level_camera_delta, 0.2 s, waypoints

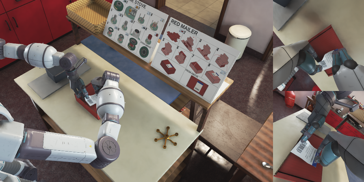R -240 1207 1010, -1 100 2, -65 -2 76, 6, tips 22 40 153, 24 77 155, 9 54 93. L -320 1190 964, 56 52 -65, 49 -84 -25, 4, tips 21 -40 153, 24 -75 155, 9 -54 93. Base. Camera 1302, 0 76 65, 100 0 0

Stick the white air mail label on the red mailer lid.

R501505499500500500509t498494502i499504501m500500500 L491500490500500500501t500500500i500499499m500500499 B500500500
